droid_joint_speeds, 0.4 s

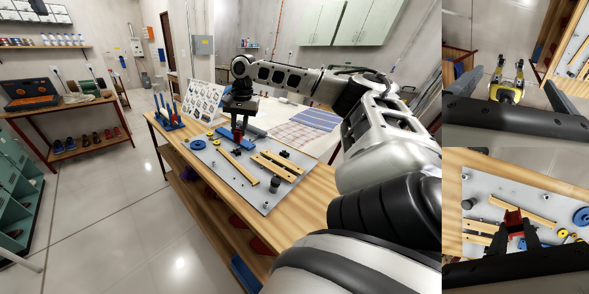R joints 115 70 -105 91 99 -98 -98, 432 -414 233, 0 0 -100, 88 47 0, 27. L joints 149 -5 -124 40 -25 115 -138, 403 15 531, 0 0 -100, 0 -100 0, 110. Torso joints 459. Base. Head -40 34. Camera 108 -57 490, 63 -53 -56, -64 -77 0

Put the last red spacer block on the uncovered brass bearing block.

[0.04, -0.38, -0.03, -0.62, 0.08, -0.06, 0.44, 0.77, 0.00, 0.00, 0.00, -0.01, 0.00, 0.01, 0.00, 0.00, -0.001, 0.000, 0.000, 0.000, 0.00, 0.00]
